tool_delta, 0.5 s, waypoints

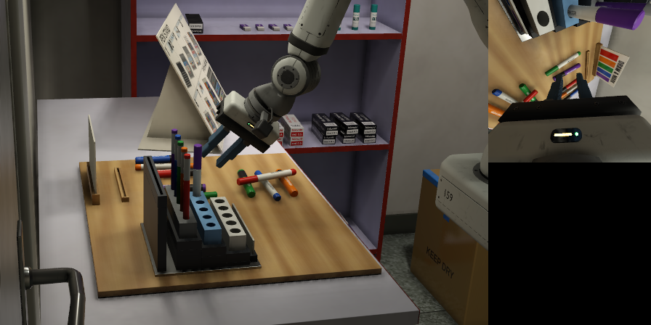R -32 510 1370, -61 76 21, -79 -59 -16, 27. Base. Camera 630, 2 36 93, 100 -4 0

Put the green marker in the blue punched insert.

R481487527521503563500 B500500500
